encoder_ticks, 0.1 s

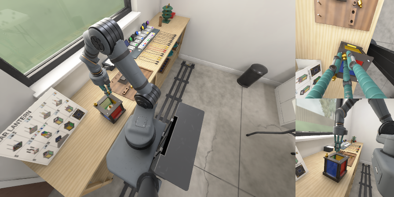R joints 78 -73 27 113 -12 47 -158, 429 -179 188, 0 1 -100, -64 -77 0, 20. Torso joints 819. Base. Camera -30 107 838, 23 -48 -85, -90 -43 0
2935,1214,2350,3334,1915,2585,251,20,819,0,0,2048

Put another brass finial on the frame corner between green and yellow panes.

2922,1228,2363,3313,1912,2590,249,0,819,0,0,2048
